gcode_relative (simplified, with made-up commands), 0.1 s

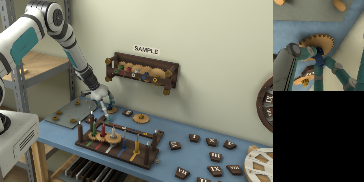R 733 -188 31, 30 -43 -85, 43 -73 53, 21, tips 0 -19 146, 113 -37 129, 11 15 147, -11 15 147, -112 -37 129. Base. Camera -422 -462 688, 90 10 -43, 14 -99 6

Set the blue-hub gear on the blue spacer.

G91 G1 X0.0 Y0.0 Z0.0 A0.0 B0.0 C0.0 S4.0
M100 (ring) 1.4 -2.3 0.2
